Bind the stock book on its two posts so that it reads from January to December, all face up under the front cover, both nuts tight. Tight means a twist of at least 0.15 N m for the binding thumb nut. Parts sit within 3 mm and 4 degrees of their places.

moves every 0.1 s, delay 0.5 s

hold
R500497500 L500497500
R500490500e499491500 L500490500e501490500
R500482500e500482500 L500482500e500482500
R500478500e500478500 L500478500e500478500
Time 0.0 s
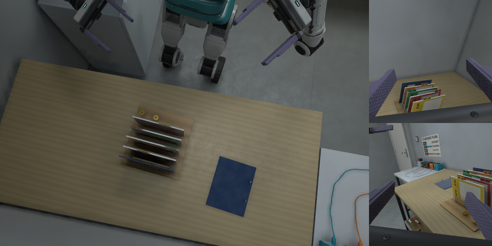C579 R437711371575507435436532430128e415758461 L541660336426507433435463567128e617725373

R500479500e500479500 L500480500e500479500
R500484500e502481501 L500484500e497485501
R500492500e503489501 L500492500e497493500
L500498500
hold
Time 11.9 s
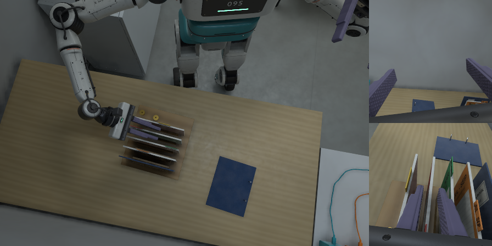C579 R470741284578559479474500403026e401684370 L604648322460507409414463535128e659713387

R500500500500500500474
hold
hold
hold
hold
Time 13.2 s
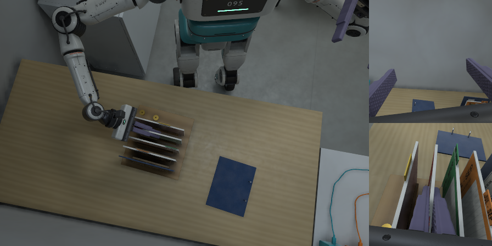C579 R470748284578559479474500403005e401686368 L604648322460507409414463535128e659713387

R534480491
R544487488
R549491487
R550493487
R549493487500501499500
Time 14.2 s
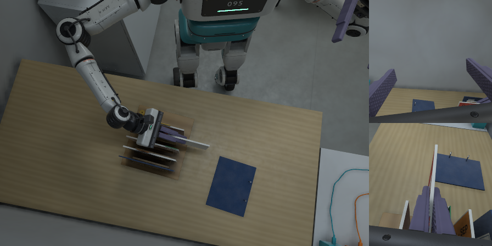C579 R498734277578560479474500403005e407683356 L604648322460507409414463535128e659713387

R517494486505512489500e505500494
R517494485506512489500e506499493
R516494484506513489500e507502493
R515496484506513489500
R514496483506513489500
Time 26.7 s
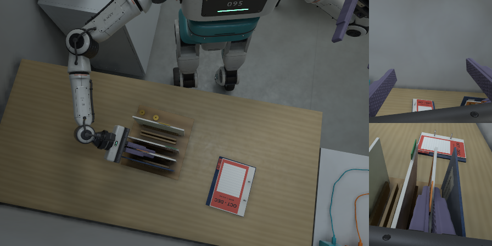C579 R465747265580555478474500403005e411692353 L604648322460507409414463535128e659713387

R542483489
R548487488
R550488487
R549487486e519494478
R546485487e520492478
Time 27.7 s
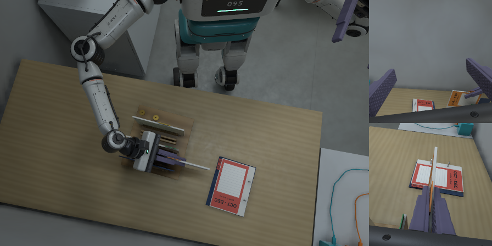C579 R498729256580556478474500403005e418687343 L604648322460507409414463535128e659713387

R522485487504510491500
R519491488505511489500
R518495488506512489500
R518497487506513489500
R518500487506513489500
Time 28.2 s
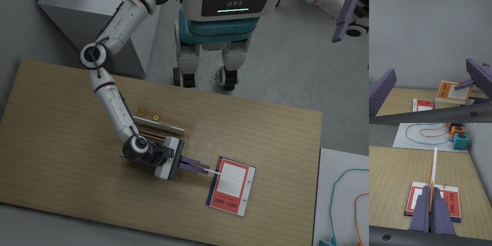C579 R516717249581553476470503405005e428681334 L604648322460507409414463535128e659713387

R517502487506512489500
R516503487506513489500
R516505488506513489500
R516506488506513489500
R515507488506512489500
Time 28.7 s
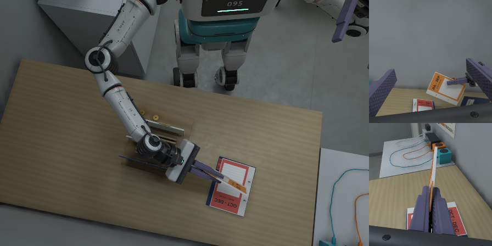C579 R527713242583540462452520415005e431683332 L604648322460507409414463535128e659713387

R515508488505512489500
R514510488506513489500
R514510489506513489500
R513510489506513489500
R511513489506513489500
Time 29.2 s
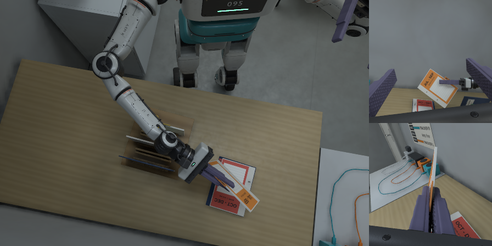C579 R536715235579528446439541432005e435687330 L604648322460507409414463535128e659713387

R510514490506512489500
R510515491506512489500
R510514491506513489500
R509516492506513489500
R508518493506513489500
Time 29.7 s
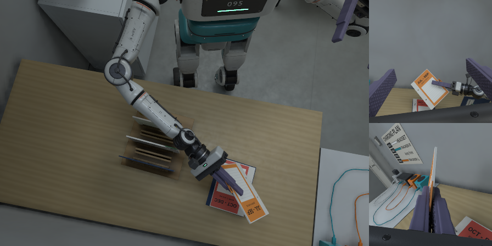C579 R544721229569519431436561453005e443689326 L604648322460507409414463535128e659713387

R506518494506513488500
R504518496506512489500
R503519497506512489500
R501520499506513489500
R498522502506513489500
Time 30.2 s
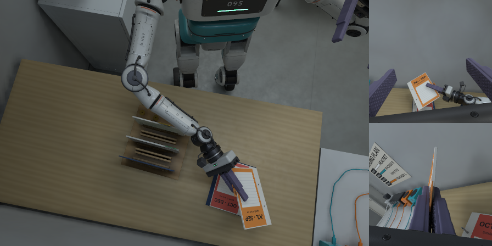C579 R549730224555515417442578475005e455696324 L604648322460507409414463535128e659713387

R495522504506512490500
R490523509505509491500
R486524514503507493500
R481523516501504496500
R481519518501502498500e481509507
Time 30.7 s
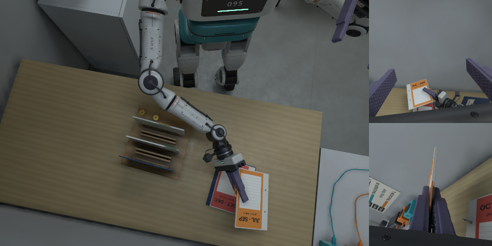C579 R551741222536515408457590498005e467707326 L604648322460507409414463535128e659713387

R484513515
R489507510
R495503505
R498501501
hold
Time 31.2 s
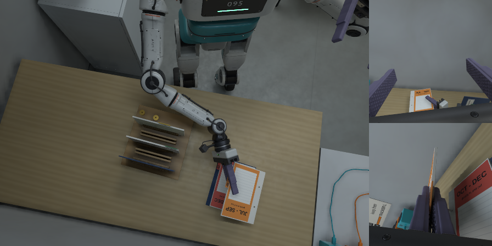C579 R543753229525518405469595509005e467717330 L604648322460507409414463535128e659713387

hold
hold
hold
R500501501
R500503501
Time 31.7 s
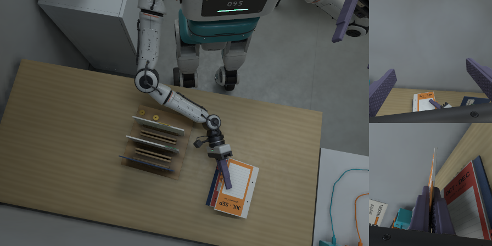C579 R539756232525518405469595510005e461718332 L604648322460507409414463535128e659713387

R499506501499500500500
R499508501
R499508501
R500507500
R500506500
R500504500
hold
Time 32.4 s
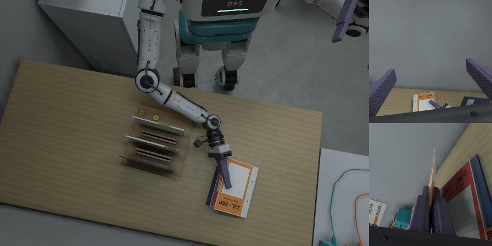C579 R539758233525518405469595509005e462719332 L604648322460507409414463535128e659713387

R501502500501500501500
hold
hold
R500500500500500500500
hold
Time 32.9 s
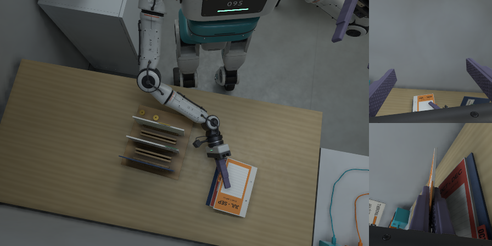C579 R539761233525517405470595509005e463721333 L604648322460507409414463535128e659713387

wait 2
R500500500500500500540
R500500500500500500540
R500500500500500500540
R500500500500500500540
R500500499500500500540
R500500499500500500534
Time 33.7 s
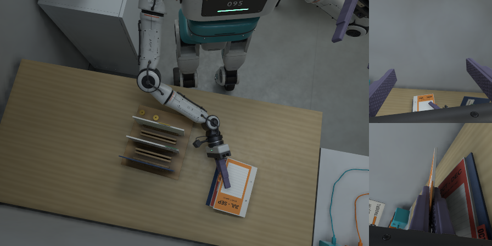C579 R539761233525517405470595509005e463721333 L604648322460507409414463535128e659713387

hold
hold
hold
hold
hold
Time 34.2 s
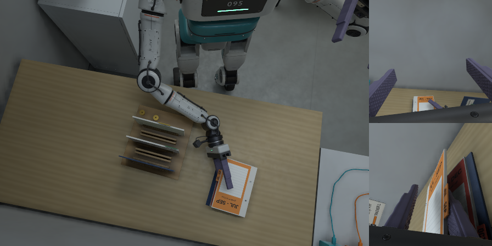C579 R539761233525517405470595509046e463721333 L604648322460507409414463535128e659713387

hold
R496500501500501501500
R491501501500502502500
R482501501500504501500
R475499501500506500503
R474495502500505501500
R476490502499503502491
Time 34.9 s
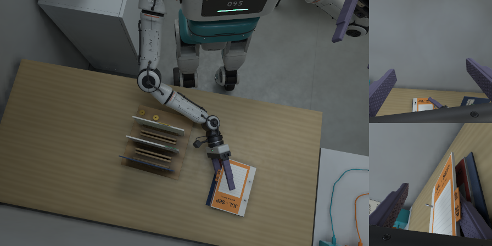C579 R539761233525517405470595509080e463721333 L604648322460507409414463535128e659713387

R486480503498499505500
R497470504497494508482e479481495
R504465505496490510500e477476494
R506465506495487511487e476475495
R505466507495487511500e476474497
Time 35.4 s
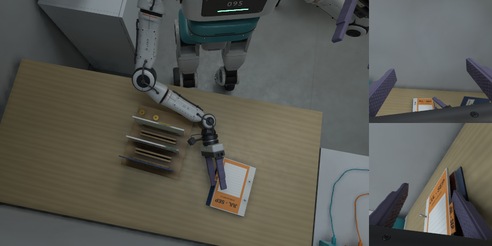C579 R529761233518518403469594512079e457721335 L604648322460507409414463535128e659713387

R503467508495487511491
R502468510496487511500
R499468512496486511491
R497469514495486511500
R494471516495487511493
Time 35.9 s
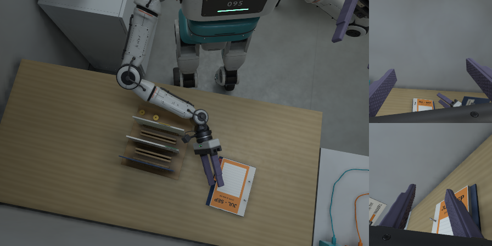C579 R527745236528515405454589501053e445711333 L604648322460507409414463535128e659713387

R492473517496487511500
R489475518496486511500
R486478519496486511500
R484481520496487510500
R483484521496488510500
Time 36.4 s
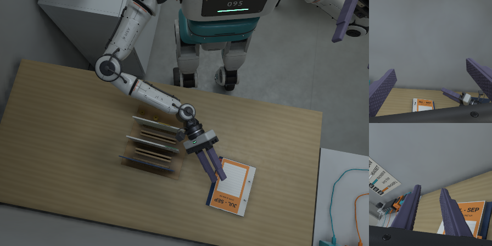C579 R527728242547515413439576480035e431696334 L604648322460507409414463535128e659713387

R481487522496488511503
R480490522496487511500
R478493522496487511500
R477495522496487511500
R477497522496487510495
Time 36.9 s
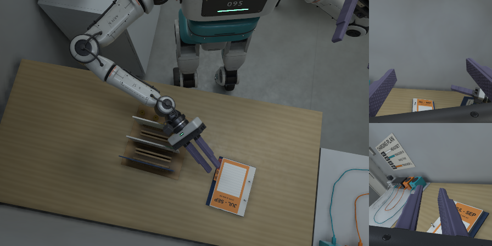C579 R520715252564520426432560458028e417681343 L604648322460507409414463535128e659713387

R476500522496487511500
R475502521496487511500
R474504521496487511505
R474507521496488511500e490510520
R474508521496488511500
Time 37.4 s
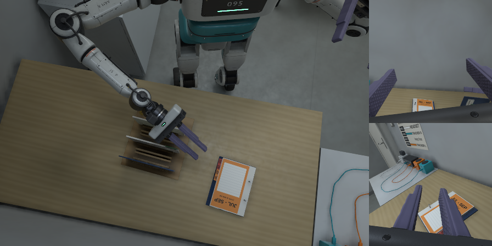C579 R509709264575529440434542438031e407669356 L604648322459507409414463535128e659713387

R473511521496487511500
R474512520496487511500
R475514519496487511500
R475516519496487511500
R476519518496488511500
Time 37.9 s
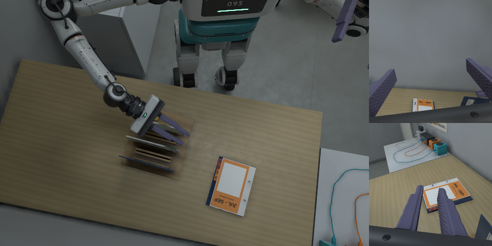C579 R495710277580540456444524420026e401670369 L604648322459507409414463535128e659713387

R479523516497489510500
R482525513498491508500
R487522508499495505500
R493516505
R497509502
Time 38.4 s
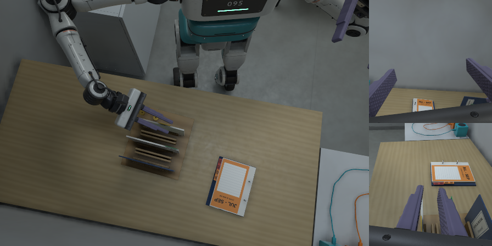C579 R481718288580553472462507408026e398673376 L604648322460507409414463535128e659713387

R499503500500500500500
hold
R501499500
R501500500
R500504500
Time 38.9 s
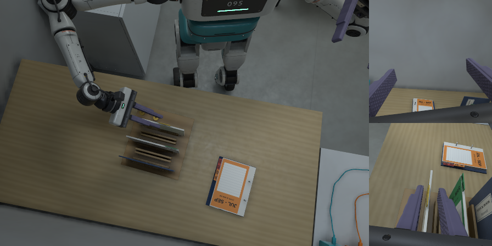C579 R473729294576562479474500403026e398675378 L604648322460507409414463535128e659713387

R500511500
R500520500
R500527500
R499530499
R500529499
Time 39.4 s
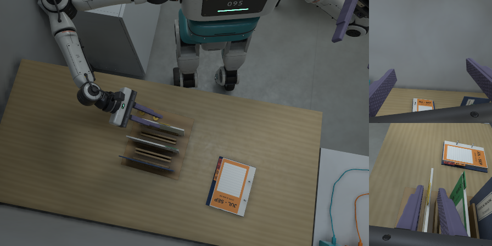C579 R473730294576562479474500403026e398675378 L604648322460507409414463535128e659713387

R500523500
R500515500
R500507500
hold
hold
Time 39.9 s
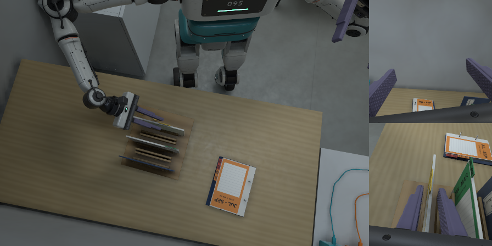C579 R472743294576562480474500403026e398676376 L604648322460507409414463535128e659713387

R500499500500500500474
hold
hold
hold
hold
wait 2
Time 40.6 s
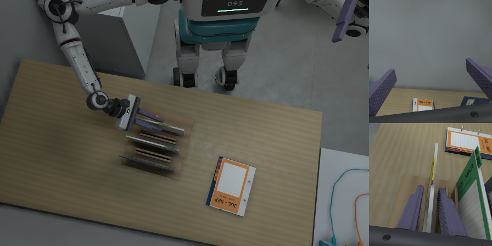C579 R472748294576562479474500403026e399677373 L604648322460507409414463535128e659713387

hold
R499496500
R500490500
R505481499
R510474497
R519473495
R530473493
R539476490
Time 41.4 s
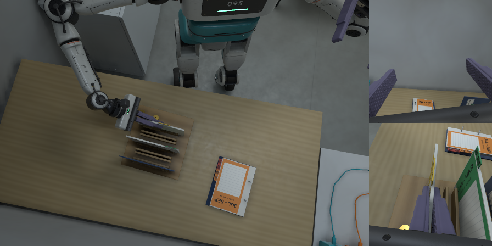C579 R472747294576562479474500403005e399677374 L604648322460507409414463535128e659713387

R543479488500501499500
R541483488501502498500
R537485489502504496500
R531488488503507493500
R526491488504510491500
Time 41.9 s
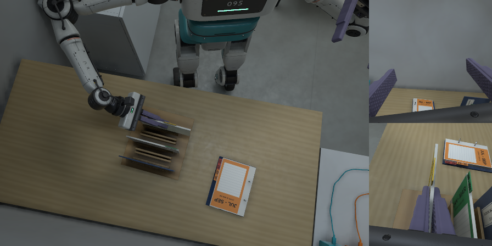C579 R481735292576562480474500403005e399675372 L604648322460507409414463535128e659713387

R521494486505511490500e505499491
R519497485505512489500e506500490
R518499483506512489500
R518499483506512489500
R517500482505512489500
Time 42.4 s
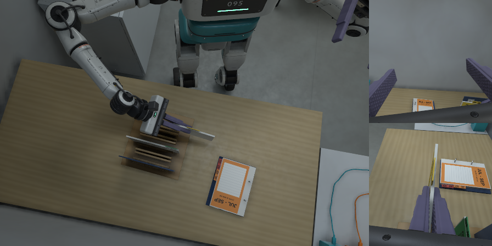C579 R502726285578558477468505405005e405670360 L604648322460507409414463535128e659713387

R516501482505512489500
R515502481506512489500
R515503481506512489500
R515504481506512489500
R514505481506512489500
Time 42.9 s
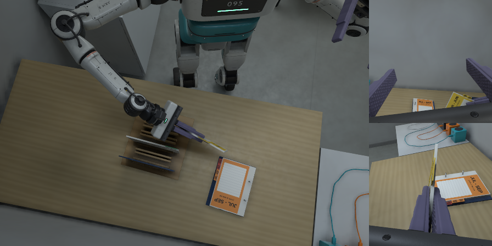C579 R513724277582545465451523416005e409672354 L604648322460507409414463535128e659713387

R513506481506512489500
R513506481506513489500
R512506480506513489500
R512507481505512489500
R511509481505512488500
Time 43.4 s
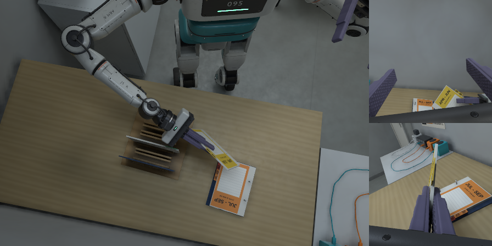C579 R521726267580533450440542432005e414680347 L604648322460507409414463535128e659713387

R510510481506512488500
R510510481506512489500
R511511482506512489500
R510512483506513489500
R509513483506513489500
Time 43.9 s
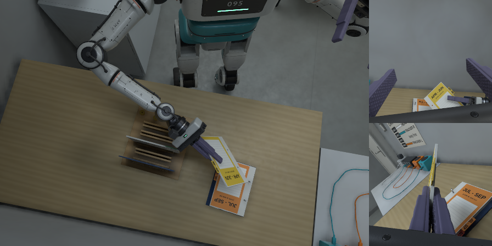C579 R529730256573524436437562452005e421693342 L604648322460507409414463535128e659713387

R508514483505512489500
R507515484505512489500
R506516486506512489500
R506517487506512489500
R505519488506512489500
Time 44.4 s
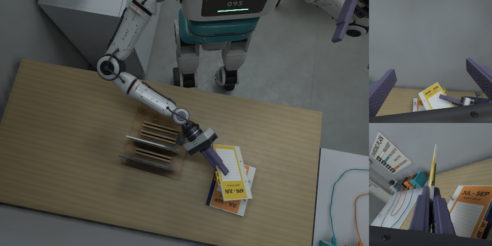C579 R534736245560518422444579475005e432709339 L604648322460507409414463535128e659713387

R504521489505511490500
R503522492504509492500
R502522494503507494500
R501517497502504496500
R501511499
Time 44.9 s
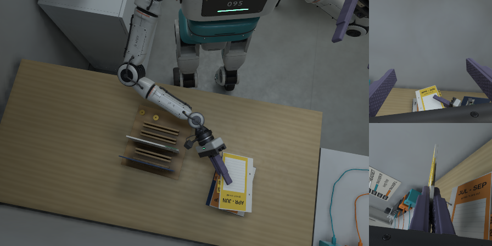C579 R538745237545516412458591496005e448723340 L604648322460507409414463535128e659713387

R501505500
hold
hold
hold
hold
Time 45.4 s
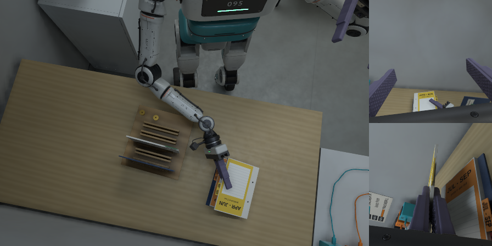C579 R539756233533518407471596508005e461732343 L604648322460507409414463535128e659713387

hold
R500498499
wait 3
R499502501
R499504502
R499505502500501500500
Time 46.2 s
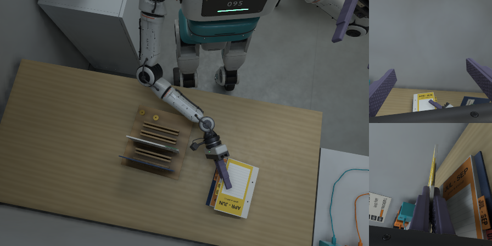C579 R540757232533518407472596508005e461732343 L604648322460507409414463535128e659713387

R500507502
R500508501
R500508500
R500505500
R501503501
R501502501
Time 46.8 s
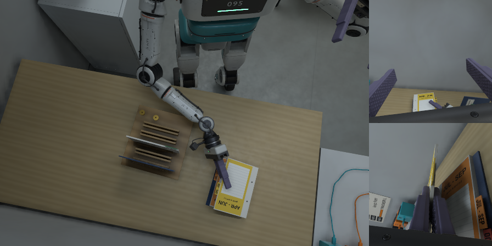C579 R539759233533518407471595508005e462733344 L604648322460507409414463535128e659713387

hold
hold
R501501500501500501540
R501501500501500501540
R501501500500500500540
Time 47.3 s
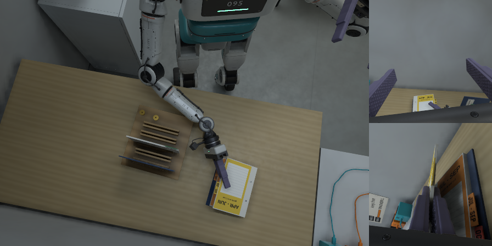C579 R539762233532518407472596508005e463734345 L604648322460507409414463535128e659713387

R501502500500500500540
R501501500500500501540
R499499500500500501534
R499499500
hold
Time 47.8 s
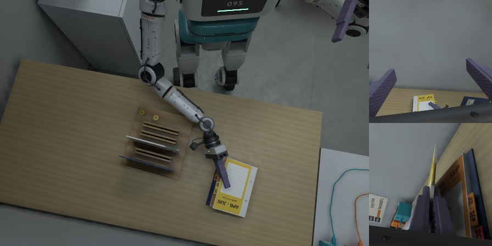C579 R539762233532518407472596509005e463734345 L604648322460507409414463535128e659713387

hold
hold
hold
hold
hold
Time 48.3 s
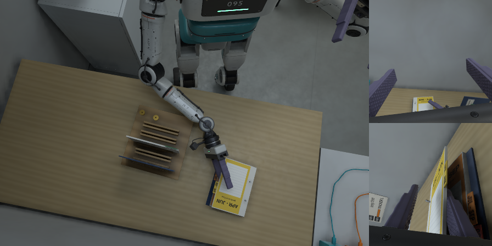C579 R539762233532518407472595509045e463734345 L604648322460507409414463535128e659713387

hold
R500501500
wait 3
R498500504
R495500508e489499502
R490500514
R486499519
R485500524
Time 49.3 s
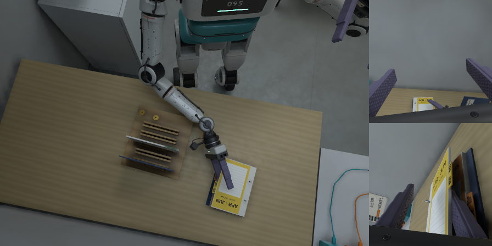C579 R539763233532518407472595509060e463734345 L604648322460507409414463535128e659713387

R484498525500499500497
R486493524499498502500
R491485522497495504492
R496478518495492507500
R498473514494489510486
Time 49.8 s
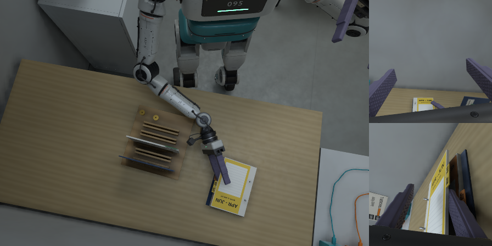C579 R535763239532518407472595509060e456735348 L604648322460507409414463535128e659713387

R498471512493488511500
R496473512493488511480
R494474511494488511500
R492475510494487510494
R490476510493487511500
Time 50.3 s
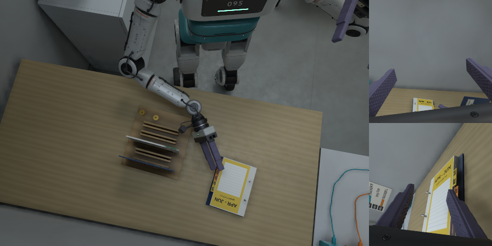C579 R529757252538517409465594503060e441733353 L604648322459507409414463535128e659713387

R487478510493487511494
R485478510493487511500
R483479510494487511500
R481481510494487511500
R479483509493487512500
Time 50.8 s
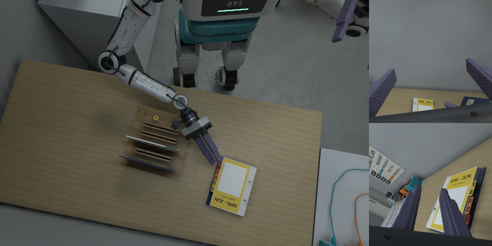C579 R527742258554516418448584482034e426719351 L604648322460507409414463535128e659713387

R478484509493487512500
R477485508493487511503
R476488508494487511500
R475490507494487511500
R474490507494487511500
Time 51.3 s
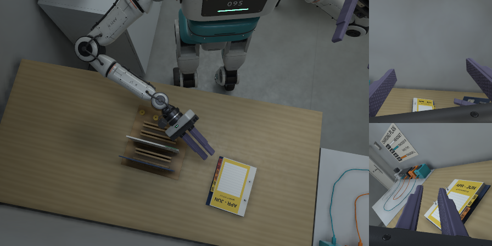C579 R518730263569519430439568459028e412700354 L604648322460507409414463535128e659713387

R474492507493488512497
R474493506493488511500
R474495506494487511500
R472497505494488511500
R472498505494488511500
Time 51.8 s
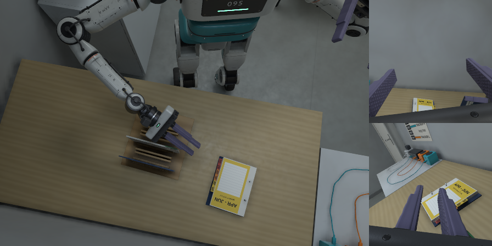C579 R505723268579527445440548436029e405686361 L604648322460507409414463535128e659713387

R472500506494487511500
R472502505493487511500
R472505504493488511500
R473509504494488511500
R476515503495490510500
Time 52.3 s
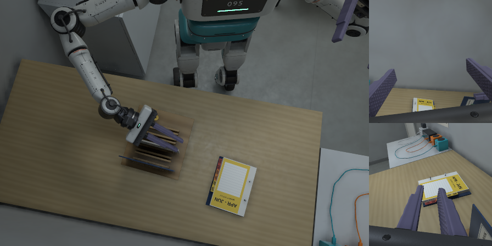C579 R490719271583539460448527419026e402682365 L604648322460507409414463535128e659713387

R479518502496492508500
R485518502498495505500
R492514501499497502500
R497508500
hold
